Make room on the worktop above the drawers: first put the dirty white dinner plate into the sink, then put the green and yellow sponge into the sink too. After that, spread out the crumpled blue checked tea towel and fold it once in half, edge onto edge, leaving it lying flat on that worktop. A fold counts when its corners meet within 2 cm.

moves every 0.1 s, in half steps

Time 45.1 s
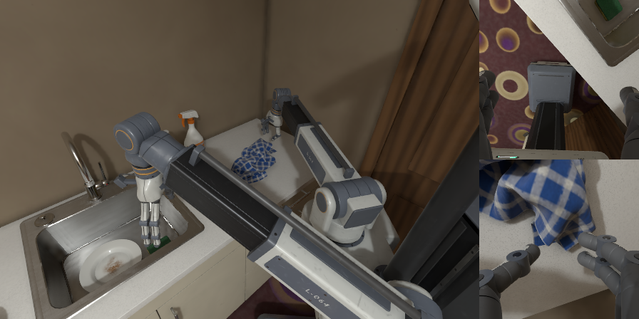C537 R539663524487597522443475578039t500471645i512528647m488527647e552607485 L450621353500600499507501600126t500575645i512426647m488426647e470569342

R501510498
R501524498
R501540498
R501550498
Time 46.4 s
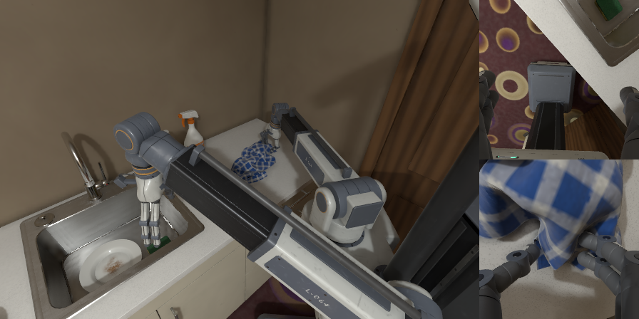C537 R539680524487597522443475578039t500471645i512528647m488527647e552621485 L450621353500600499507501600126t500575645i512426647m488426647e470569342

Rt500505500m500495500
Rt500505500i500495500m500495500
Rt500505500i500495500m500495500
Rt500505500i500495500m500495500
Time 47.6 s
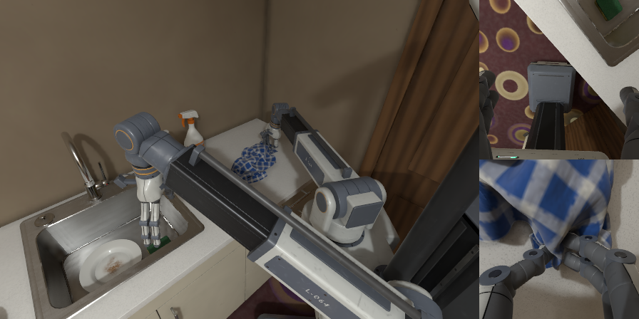C537 R539680524487597522443475578005t500488645i512510647m488511647e552621485 L450621353500600499507501600126t500575645i512426647m488426647e470569342

Rt500505500i500494500m500495500
Rt500505500i500494500m500495500
Rt500506500i500493500m500494500
Rt500505499i500492498m500493499
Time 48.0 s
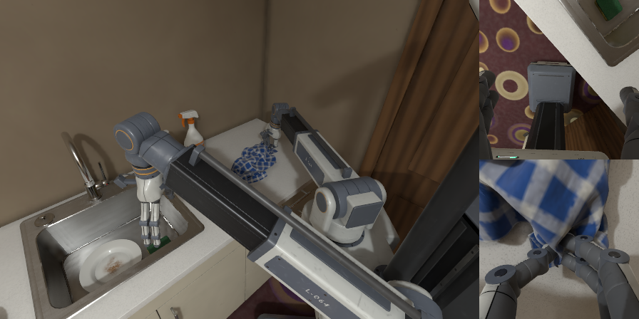C537 R539680524487597522443475578000t500491647i512508649m488507648e552621485 L450621353500600499507501600126t500575645i512426647m488426647e470569342

Rt500509496i500491496m500493497
Rt500522488i500481490m500483491
Rt500532479i500472484m500475485
Rt500535476i500470482m500473484
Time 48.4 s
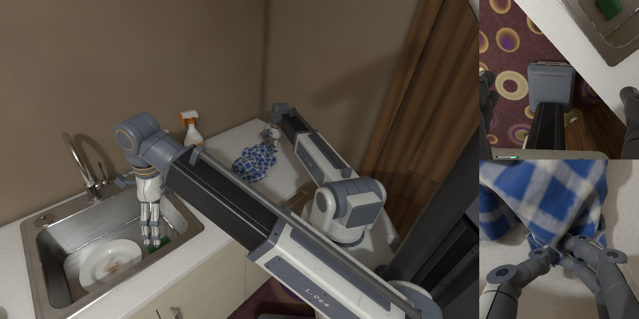C537 R539680524487597522443474578000t500493646i512506648m488504647e552621485 L450621353500600499507501600126t500575645i512426647m488426647e470569342

hold
hold
R500482496
R497462494499500497500
R493432492499500493500
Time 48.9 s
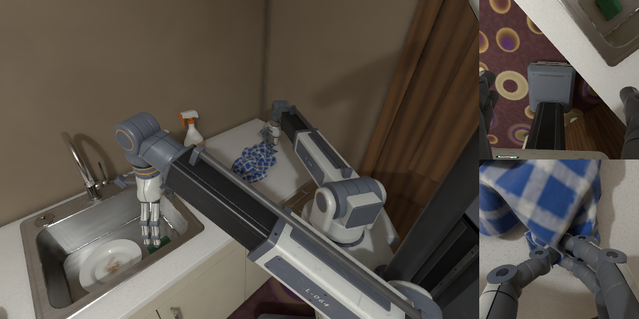C537 R539677523488597522443475578000t500493646i512505648m488504646e551619485 L450621353500600499507501600126t500575645i512426647m488426647e470569342

R488410489499500490500
R477396480501498494500
R468394471504498500500
R459398459510496506500
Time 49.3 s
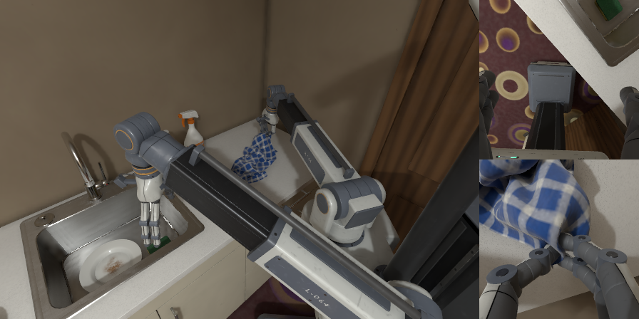C537 R534655519491597524442476577000t500493646i512505648m488504646e546603482 L450621353500600499507501600126t500575645i512426647m488426647e470569342

R451404452514494512500
R448408450516494516500
R446410449516494516500
R447410448517494514500
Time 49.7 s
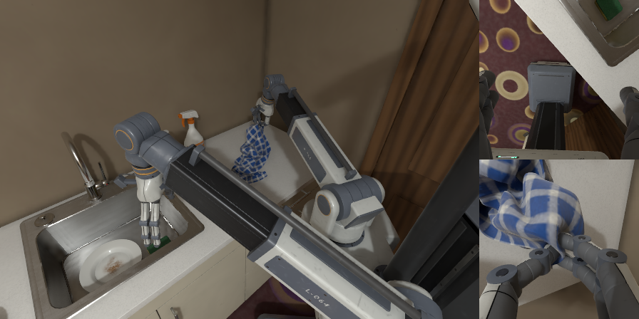C537 R522637510481592534442462571000t500493646i512505648m488504646e542590468 L450621353500600499507501600126t500575645i512426647m488426647e470569342

R447410448516494516500
R446410449518494517500
R446412449518494517500
R446412449516494516500
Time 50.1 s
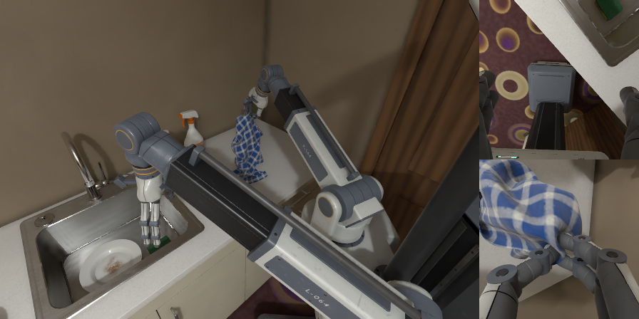C537 R511619500470584544444447563000t500493646i512505648m488504646e539580454 L450621353500600499507501600126t500575645i512426647m488426647e470569342

R446410449516494516500
R446410449516492516500
R447412448516492516500
R446412449516494516500
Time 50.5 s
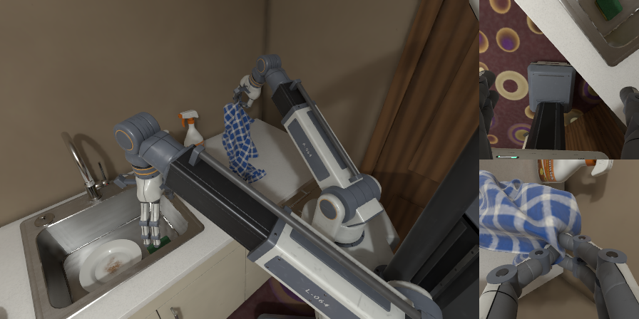C537 R500604492461576551447436555000t500493646i512505648m488504646e535570442 L450621353500600499507501600126t500575645i512426647m488426647e470569342

R446412449516494516500
R444414448515492518500
R443416446515492518500
R440420444514492517500
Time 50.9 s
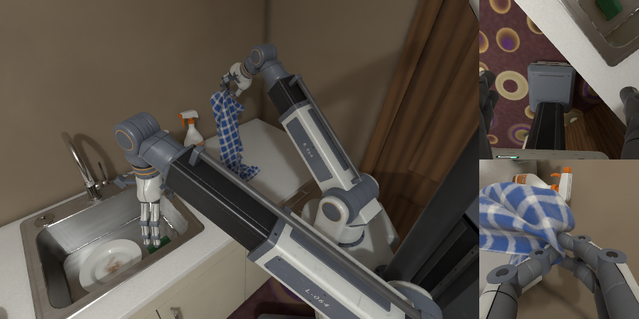C537 R487584480449564558453423543000t500493646i512505648m488503646e530562431 L450621353500600499507501600126t500575645i512426647m488426647e470569342

R438424443513492518500
R431434439507490520500
R428446435503488520500
R424454430500486521500
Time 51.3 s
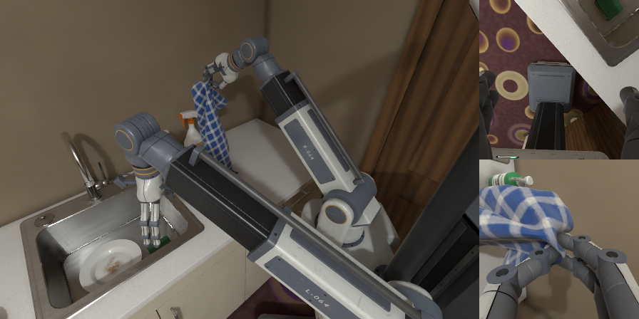C537 R472572468438554556460416537000t500493646i512505648m488503646e524556422 L450621353500600499507501600126t500575645i512426647m488426647e470569342

R424460426497486521500
R426462423496484520500
R429462422496484520500
R433460419495484522500
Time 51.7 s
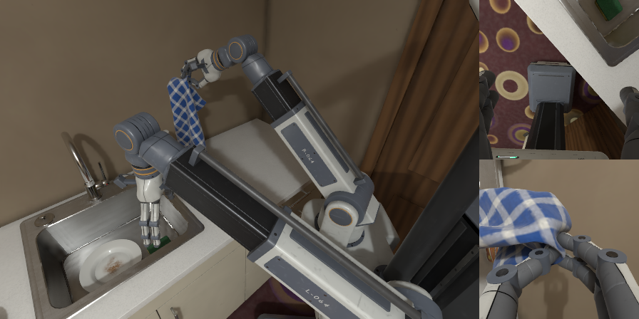C537 R456564453425546548469412535000t500493646i512505648m488503646e517554414 L450621353500600499507501600126t500575645i512426647m488426647e470569342

R436458417495484522500
R440456414496484520500
R443454413497486521500
R447454411496486523500
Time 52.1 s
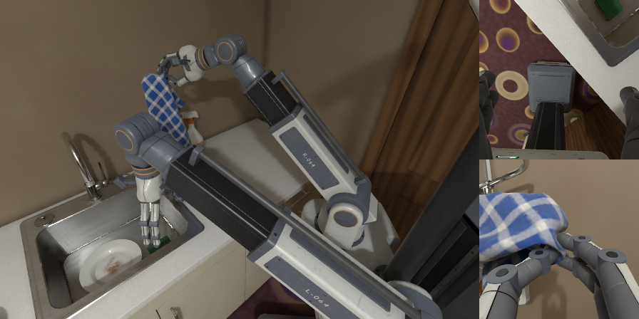C537 R442556436415535539479409535000t500493646i512505648m488503646e511552405 L450621353500600499507501600126t500575645i512426647m488426647e470569342

R450452408495484522500
R456452407496484520500
R460450407496484520500
R464450404495484522500
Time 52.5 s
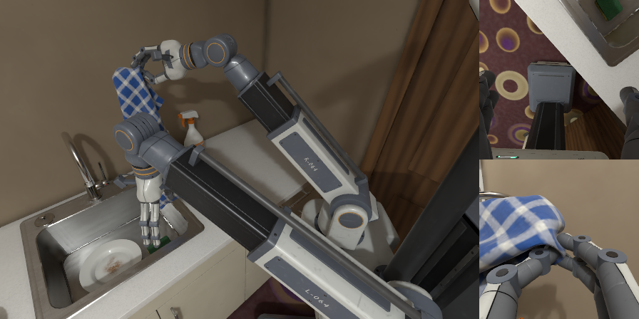C537 R432546418407523529488408536000t500493646i512505648m488503646e506550395 L450621353501600499507501600126t500575645i512426647m488426647e470569342

R472458407494484519500
R495498419494488506500
R520542440492490489500
R541574472492492477500
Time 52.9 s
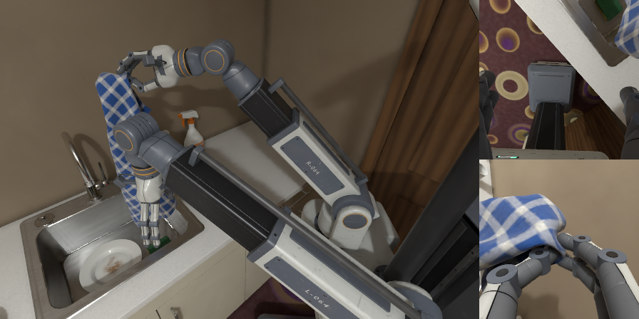C537 R432548403405524520486409540000t500493646i512505648m488503646e506551387 L450621353501600499507501600126t500575645i512426647m488426647e470569342

R553584500489492474500
R564580533486486476500
R572566556484480480500
R579552564483478481500
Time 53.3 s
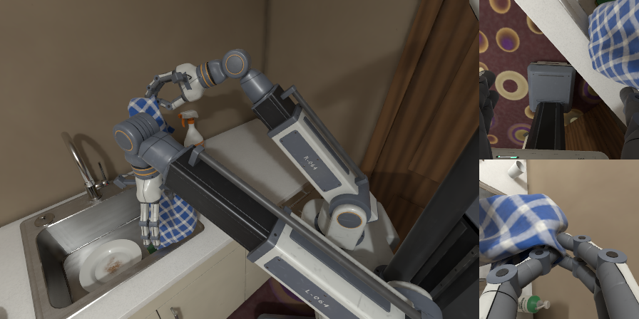C537 R443563408408538510470416545000t500493646i512505648m488504647e515557395 L450621353501600500507500600126t500575645i512426647m488426647e470569342

R587546557483478481500
R594542545483478481500
R599540536485480482500
R602538531487484482500
